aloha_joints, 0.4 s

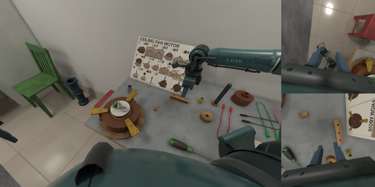R joints 103 73 -112 109 -89 81 -10, 407 -368 116, -1 -1 -100, 71 -70 -1, 33. L joints 112 82 -107 129 -85 92 -88, 330 330 182, 0 0 -100, 71 -70 0, 46. Torso joints 403. Base. Head -18 46. Camera 106 -26 513, 66 -22 -72, -32 -95 0
[1.958, 1.435, -1.862, 2.251, -1.475, 1.608, -1.540, 0.42, 1.803, 1.275, -1.957, 1.901, -1.557, 1.409, -0.177, 0.30, 0.403, 0.000, 0.000, 0.000, -0.321, 0.798]

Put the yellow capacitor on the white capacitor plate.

[1.958, 1.434, -1.862, 2.251, -1.476, 1.608, -1.540, 0.42, 1.755, 1.441, -1.941, 1.743, -1.576, 1.388, -0.491, 0.30, 0.403, 0.000, 0.000, 0.000, -0.321, 0.797]
